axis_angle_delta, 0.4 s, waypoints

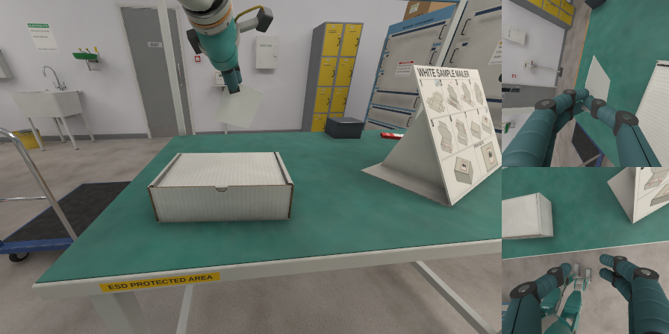R 386 -276 245, 24 20 -95, 4 -98 -20, 40, tips 0 -29 145, 12 29 147, -12 28 147. L 625 38 235, 84 -10 -53, -54 -23 -81, 0, tips 0 5 145, 12 -3 145, -12 -7 146. Base. Head 0 26. Camera 196 1 239, 90 0 -43, 0 -100 0

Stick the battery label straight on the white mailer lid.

right position: 0.2 -0.1 -0.1; rotation: 0.63 0.78 0.03 0.1; gripper: 4.1; thumb: 0.0 0.0 0.0; index: 0.0 0.0 0.0; middle: 0.0 0.0 0.0
left position: 0.2 -0.1 -0.1; rotation: 0.47 0.80 0.36 0.2; thumb: 0.0 -1.0 -0.6; index: 0.0 0.6 -0.2; middle: 0.0 0.7 -0.3
base: -1.9 0.9 1.0
